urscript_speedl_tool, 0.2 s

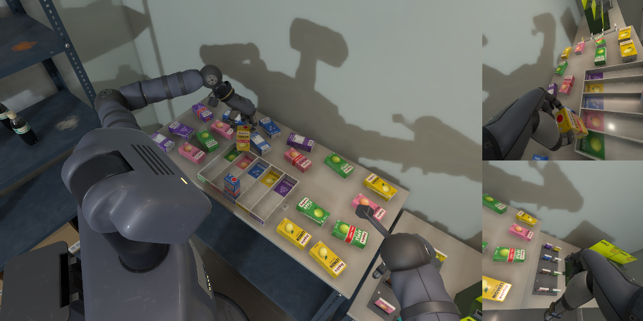R 351 670 256, 0 100 0, 87 0 49, 72, tips 15 -12 123, 16 105 124, 6 44 74, -10 40 66, -21 39 60. L 4 728 756, 0 100 -8, -100 0 6, 28, tips 15 -17 124, 15 -75 125, 6 -45 64, -10 -42 58, -21 -41 52. Camera 877, -1 77 64, 100 1 0

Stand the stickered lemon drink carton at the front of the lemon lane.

speedl(in_tool([0.000, 0.000, 0.000, 0.00, 0.00, 0.00]), a=5) # right
rq_move(64) # right
set_thumb([0.000, 0.000, 0.000]) # right
set_index([0.000, 0.000, 0.000]) # right
set_middle([0.000, 0.000, 0.000]) # right
set_ring([0.000, 0.000, 0.000]) # right
set_little([0.000, 0.000, 0.000]) # right
speedl(in_tool([0.260, -0.086, 0.027, -0.14, 0.06, 1.01]), a=5) # left
rq_move(223) # left
set_thumb([0.000, 0.000, 0.000]) # left
set_index([0.000, 0.000, 0.000]) # left
set_middle([0.000, 0.000, 0.000]) # left
set_ring([0.000, 0.000, 0.000]) # left
set_little([0.000, 0.000, 0.000]) # left
